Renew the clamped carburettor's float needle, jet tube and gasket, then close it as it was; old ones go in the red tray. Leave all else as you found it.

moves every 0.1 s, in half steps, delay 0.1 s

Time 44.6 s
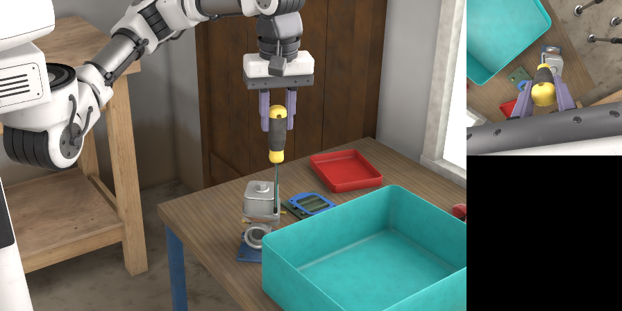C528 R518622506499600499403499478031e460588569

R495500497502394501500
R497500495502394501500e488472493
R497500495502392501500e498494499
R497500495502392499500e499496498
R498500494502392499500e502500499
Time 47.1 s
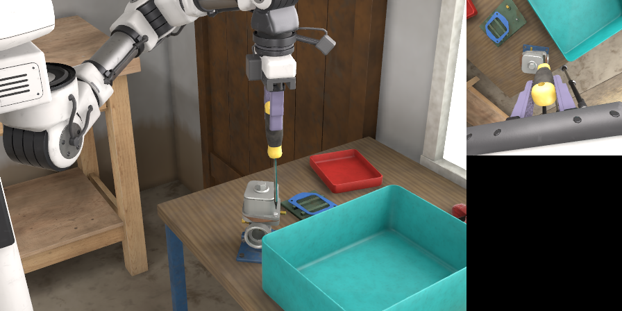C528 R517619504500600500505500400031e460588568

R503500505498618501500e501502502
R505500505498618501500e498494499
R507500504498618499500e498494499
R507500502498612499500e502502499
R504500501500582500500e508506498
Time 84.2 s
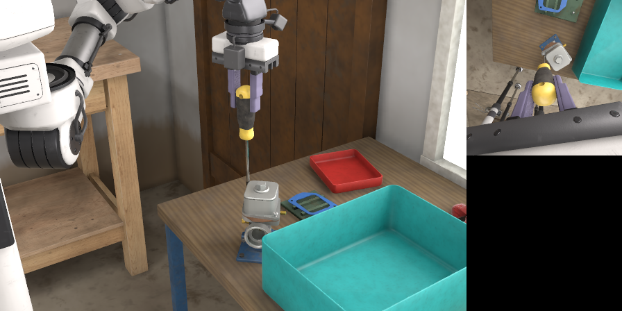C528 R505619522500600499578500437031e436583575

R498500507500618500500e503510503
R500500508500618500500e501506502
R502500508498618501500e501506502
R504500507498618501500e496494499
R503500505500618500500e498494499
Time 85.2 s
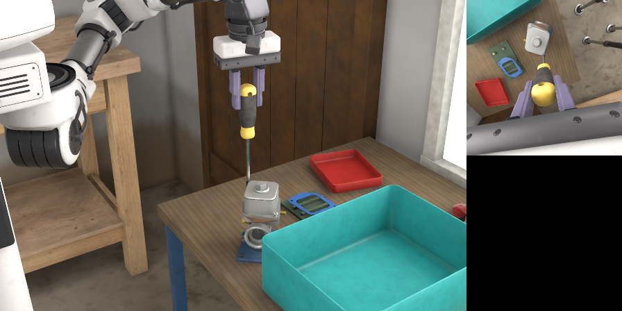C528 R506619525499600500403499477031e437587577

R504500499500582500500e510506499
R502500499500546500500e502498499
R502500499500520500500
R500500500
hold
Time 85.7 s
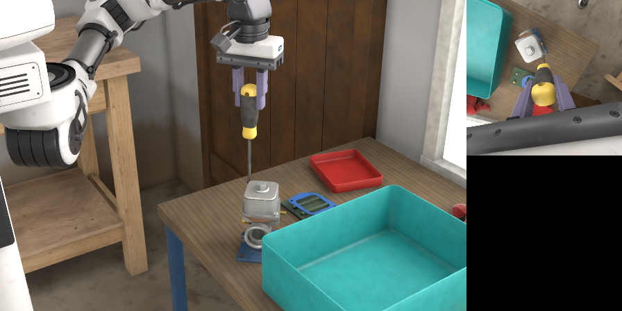C528 R507619525500600500408500540031e439587577

hold
R498506501
R498512501
R500512500
R500508500500492500500
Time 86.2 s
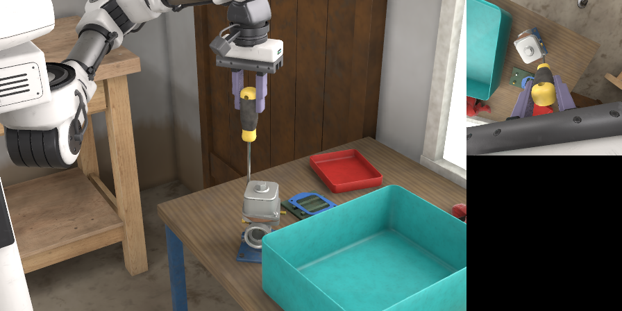C528 R507621525500600500408500540031e438588577

R496504501500456500500
R495500503500416500500e468454488
R492500502500396500500
R494500500502392501500e481472491
R493500498502392501500e493488496
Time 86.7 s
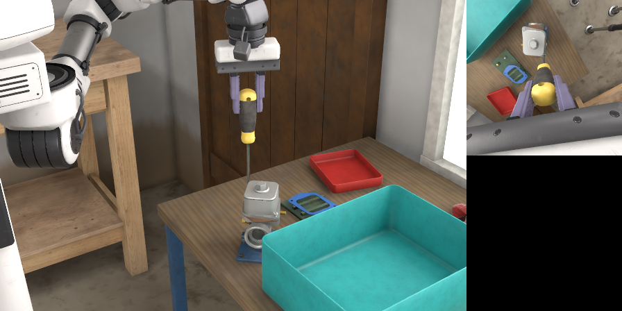C528 R506622525500600500402500478031e433581575

R495500497501394502500e494494500
R495500495500394500500e499504502
R495500495500392500500e498498499
R497500495500392500500e496496499
R498500492500392500500e502504501
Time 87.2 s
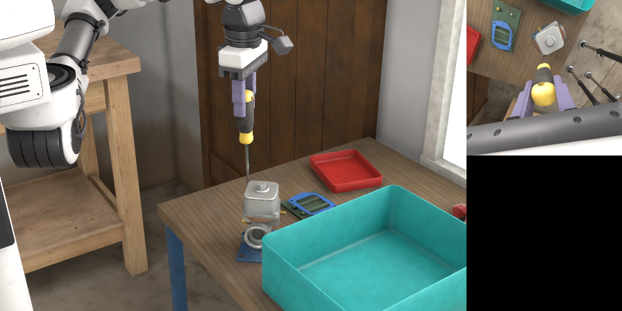C528 R504622524500600500467500406031e431579574

R500500492501392502500e507506502
R500500494500394500500e506504500
R500500494500394500500e504502501
R502500493500392500500e504498499
R505500495500392500500e505496497
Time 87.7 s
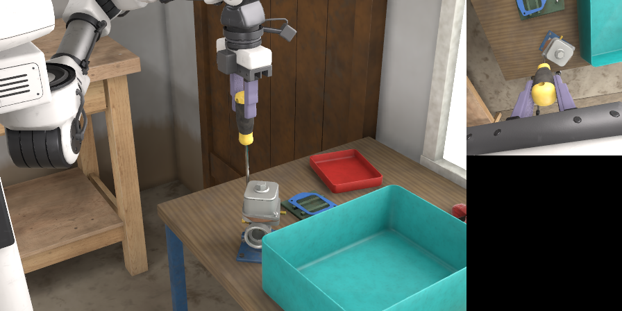C528 R504622522500600500562500422031e432579574

R505498495500400500500e508502498
R503488497500438500500
R502478499498486501500
R498484501498546501500
R495496503500594500500
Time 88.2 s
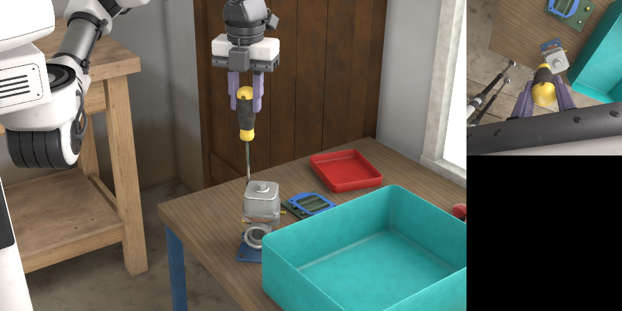C528 R505619522500600499593500462031e433578573

R495500505500614500500e523552519
R498500507500618500500e513532511
R498500507498620499500e506522507
R500500506498618501500e501506502
R502500508500618500500e496494499
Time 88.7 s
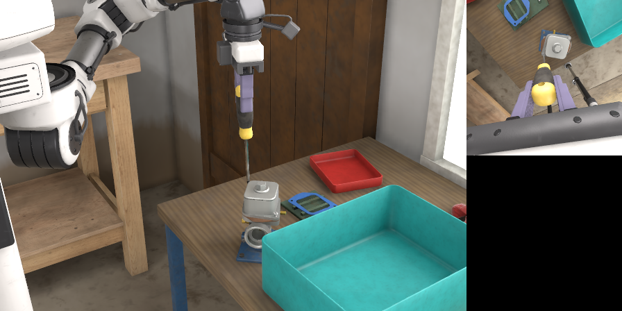C528 R504619523500600499511499401031e438588577

R502500508500618500500e494494500
R503500505498618501500e501504502
R505500505498618501500e502500499
R507500502498620499500e499494498
R507500502499620498500e498494499
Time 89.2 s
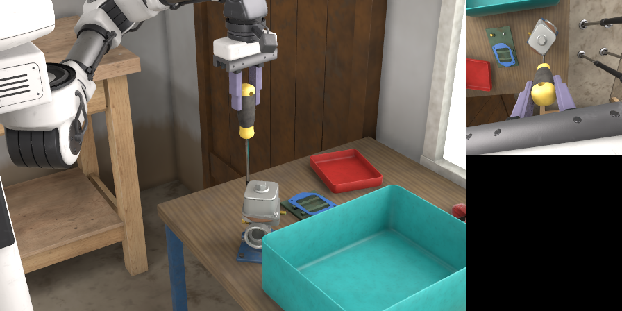C528 R505619525499600500416499446031e437588577

R508500500500618500500e505490495
R508500498500612500500e507496496
R506500498500582500500e509508502
R502500499500546500500
R500500500500518500500
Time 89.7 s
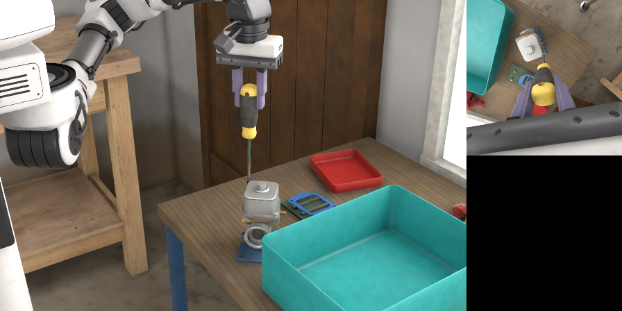C528 R507619525500600501406500535031e439587576

hold
hold
R500506500e494494500
R500512500e489490499
R500512500e492494500
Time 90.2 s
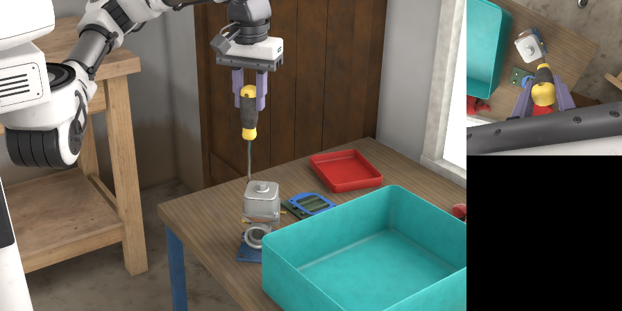C528 R507620525500600501408500539031e439588577

R498508501500494500500e494496500
R496504501500456500500e484480496
R495502503500416500500
R494500502500396500500
R494500500500392500500e476466488
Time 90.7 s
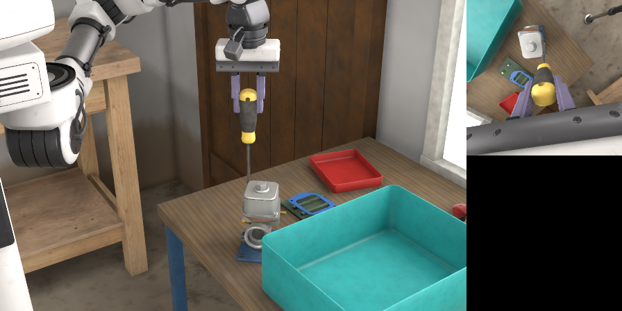C528 R506622525500600500400500498031e435583576

R493500498501394502500e491490496
R493500498500394500500e501510504
R495500495500392500500e498502501
R497500495500392500500e498496499
R496500493500392500500e502504501
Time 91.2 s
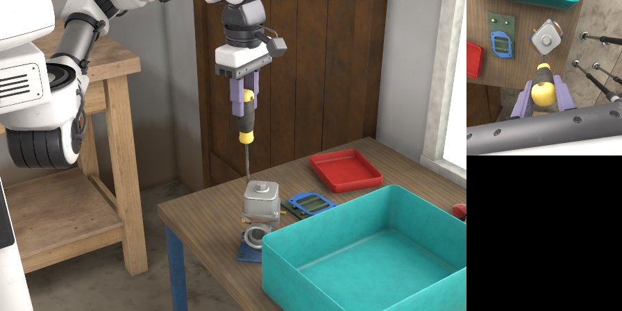C528 R505622524500600500449500414031e431579574

R498500494500394500500e505508503
R500500494500394500500e504504501
R500500494500392500500e504500499
R502500493500392500500e504498499
R502500493500392500500e503496497
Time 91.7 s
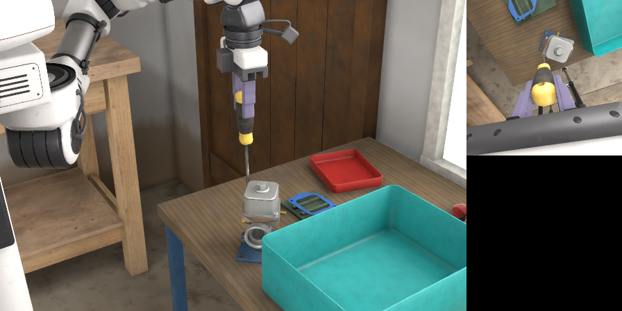C528 R504622523500600500545500411031e432579574

R505500495500392500500e506498498
R505498495500400500500e511510503
R503488497500438500500e511510503
R502478499498486501500
R498484501498546501500e507512504
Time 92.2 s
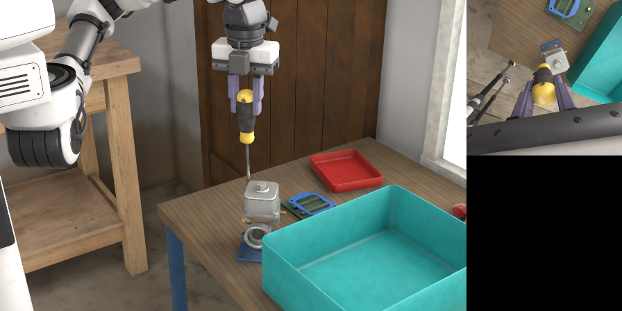C528 R505620522500600500595500468031e434580574

R495496503500594500500e515532511
R495500505499616498500
R496500507500618500500e513536511
R498500507500618500500e503512503
R500500506498618501500e496500501
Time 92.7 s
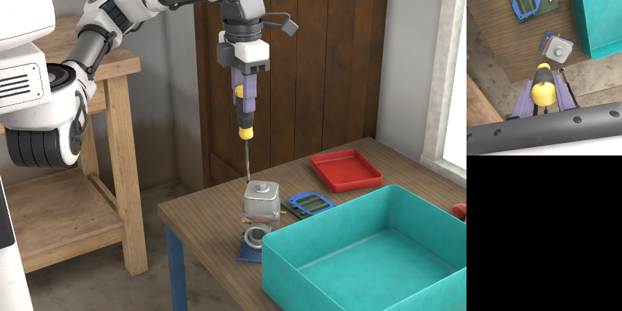C528 R504619523500600500533500406031e438588577

R502500508498618501500e498500501
R504500507500618500500e498498501
R503500505499620498500e494494500
R505500505498620501500e498498501
R507500502498618501500e504498499
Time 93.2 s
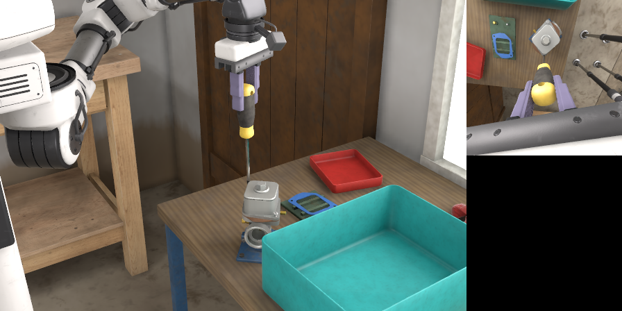C528 R505619525500600500430500429031e437588577

R509500502500618500500e501494498
R506500500499618498500e501490496
R506500498498614501500e508504500
R504500499500582500500e506504500
R504500499500544500500
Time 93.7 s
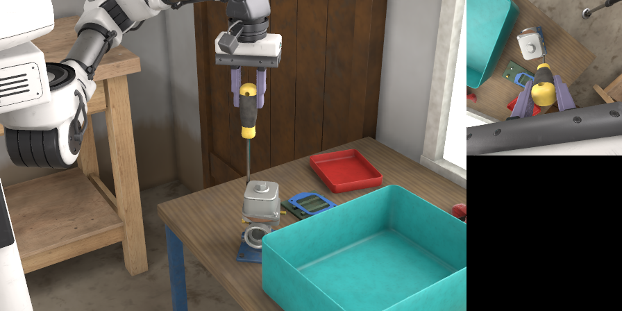C528 R507619525500600500404500527031e438587577

R502498499500518500500
R500500500500506500500
hold
hold
R500506500
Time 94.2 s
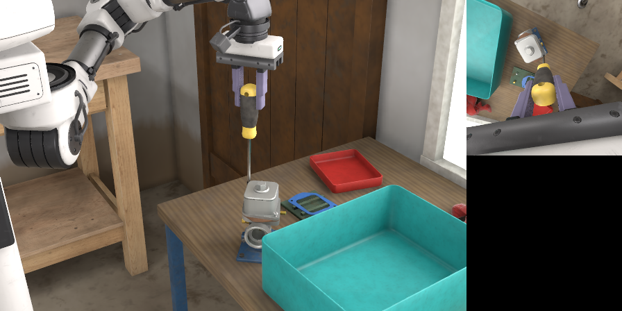C528 R507619525500600500408500540031e439588577

R500512500
R500512500
R500508500500492500500e494494500
R496504501500456500500e480474495
R492500502500416500500
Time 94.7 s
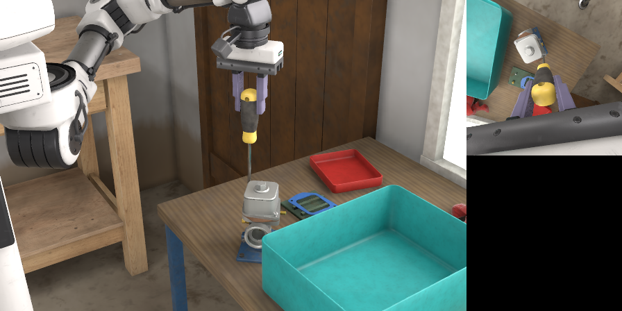C528 R507622525500600500406500534031e439589577

R492500502500396500500
R494500500501392502500e479464489
R493500498501394502500e487478491
R493500498501394502500e493494498
R495500495501392502500e501504502
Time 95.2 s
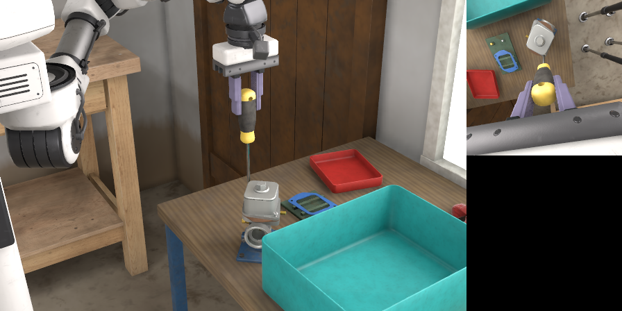C528 R505622525500600500419500442031e432579574

R495500495501392502500e501504502
R496500493501394502500e501502502
R496500493500394500500e500500500
R498500492500392500500e502498499
R500500494498392501500e504500499
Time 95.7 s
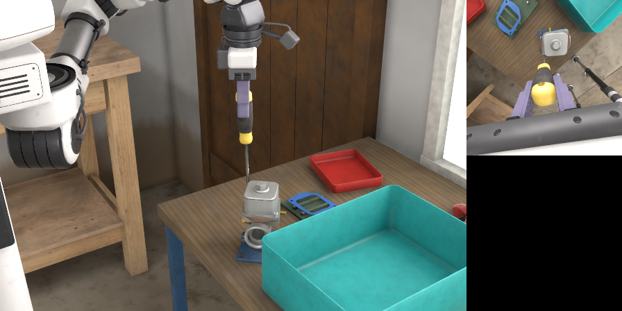C528 R504622524500600500506500400031e431579574

R502500493499392502500e509506502
R504500493500392500500e511508501
R504500493500392500500e508504500
R505498495500400500500e507504502
R503488497500438500500
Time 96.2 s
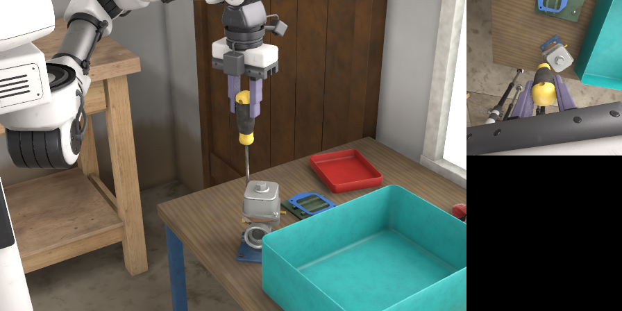C528 R505621522500600500588500452031e433579574

R502478499498486501500
R498484501498546499500
R495496503499594498500e516542514
R495500505500616500500
R496500507500618500500e513530509
